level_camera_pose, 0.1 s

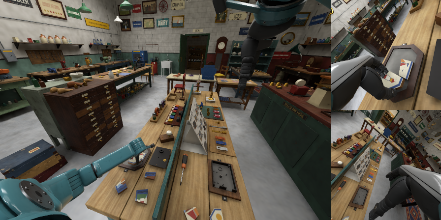R 209 75 313, 0 100 0, 55 0 84, 96, tips 15 -12 123, 21 106 124, 4 106 125. L -193 615 499, 0 100 -1, 68 0 -73, 44, tips 15 -14 124, 21 -74 125, 4 -71 125. Base. Camera 663, 0 47 88, 100 0 0
R552519328500600500555500584096t500500500i500500500m500500500 L452654375500600499568500427044t500500500i500500500m500500500 B500500500

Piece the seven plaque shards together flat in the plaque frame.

L452654375502600497569496428030t501486498i499510498m500505498
